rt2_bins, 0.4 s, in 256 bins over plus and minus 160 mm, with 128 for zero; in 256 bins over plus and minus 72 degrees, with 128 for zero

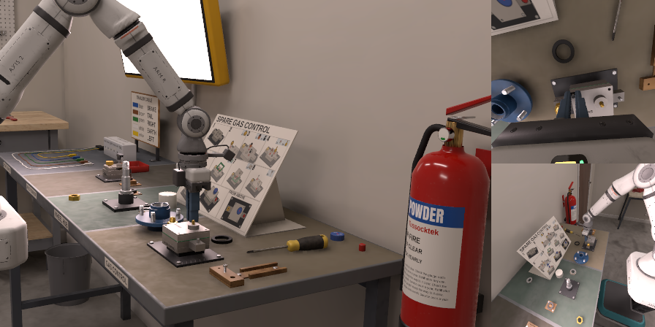R 531 -149 76, 0 0 -100, -11 -99 0, 8. Camera -104 -1396 465, 52 83 -18, 85 -52 3

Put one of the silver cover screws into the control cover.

0 128 128 128 128 128 195 202
